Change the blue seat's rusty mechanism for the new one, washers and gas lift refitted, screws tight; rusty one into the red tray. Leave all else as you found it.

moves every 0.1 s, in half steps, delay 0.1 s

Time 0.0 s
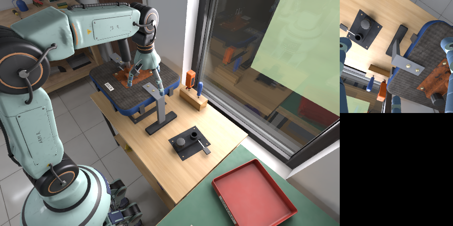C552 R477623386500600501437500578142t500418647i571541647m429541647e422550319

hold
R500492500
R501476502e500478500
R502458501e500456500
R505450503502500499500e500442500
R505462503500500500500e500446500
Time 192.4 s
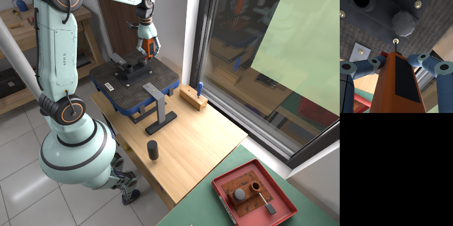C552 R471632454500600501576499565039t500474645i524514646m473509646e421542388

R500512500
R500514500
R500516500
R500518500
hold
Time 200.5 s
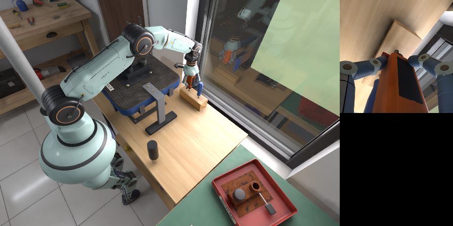C552 R530693460503600501573497568037t500477644i524516646m472505645e466594412

Rt500505498i491495497m510497497
Rt500499500i501500500m499501500
Rt500497500i503501500m498502500
Rt500496500i504502500m496503500
Rt500487501i509505500m491509500
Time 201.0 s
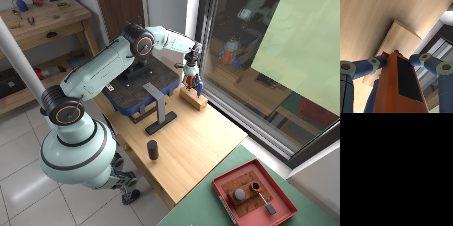C552 R530693460503600501573497568043t500473644i527517646m470506646e466594412

Rt500488502i509504500m494512501
Ri505502500m498510501
hold
Rm501503500
Rt500499500
R504498499
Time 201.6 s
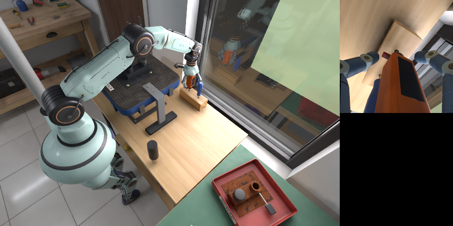C552 R530693460503600501573497568063t500461646i535521647m465519647e466594412

R506490498
R504472499
R500452500
R500432500
R500418500
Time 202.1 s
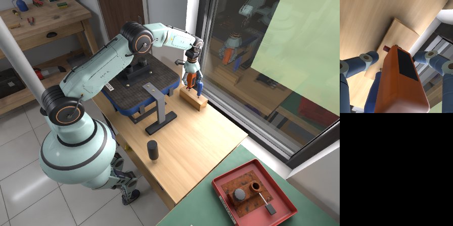C552 R531685460503600501573497568064t500460646i534521647m465520647e465591411

R499412498
R498416492t500494500i505502500m495503500
R494418471498496501500t500489500i509505500m491505500
R487426446498494501500m492505500
R474450422501494502500
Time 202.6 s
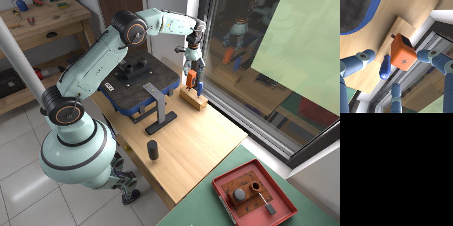C552 R530662456504600501572497569078t500453646i540523647m460523647e461579406

R464472408501494502500
R460490403499492502500i501500500
R458500402499492502500
R456504402499494502500
R458504402498494501500
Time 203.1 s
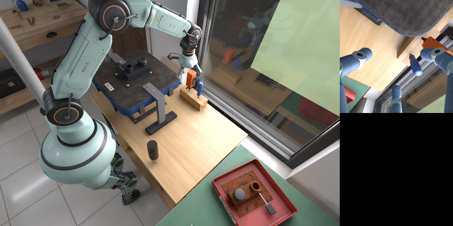C552 R519657430503600502567497574084t500450646i543525647m457525647e451559392

R458504402498492501500
R456504404499492502500
R456504404497494503500
R456504402497494503500
R458502404499492502500
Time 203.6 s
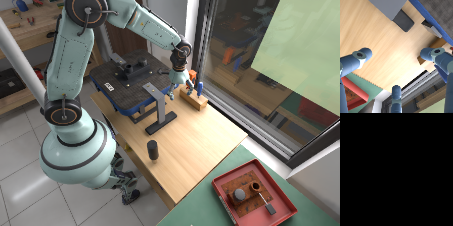C552 R507659404502600501562498578084t500449646i543525647m457525647e441547379

R458502402499494502500
R457504400498494501500
R456506404498492501500
R457508406499492502500
R457510406499494502500
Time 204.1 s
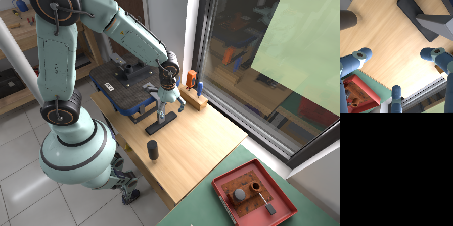C552 R495660377501600501557498582084t500449646i543525647m457525647e431541368

R454516405498494501500
R454518405498494501500
R456520409499494502500
R456520411497494503500
R465516427496494501500
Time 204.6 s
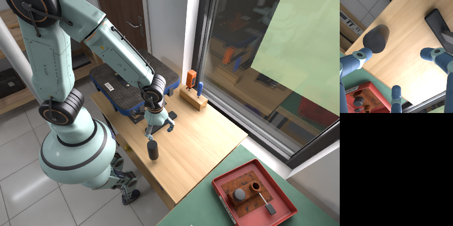C552 R483665352500600501552499586084t500449646i543525647m457525647e425538361

R475510449498496501500
R486506473
R495502491
hold
hold
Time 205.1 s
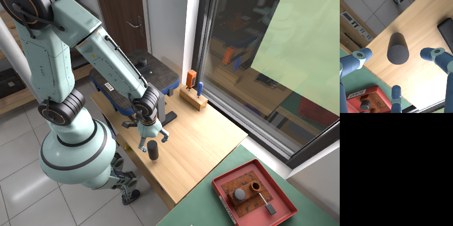C552 R478667342500600500550500587084t500449646i543525647m457525647e424538358

hold
hold
R501524502t500512500i490495500m510494500
R501548504t500507499i491495499m509495499
R501558504t500503500i497498500m503498500
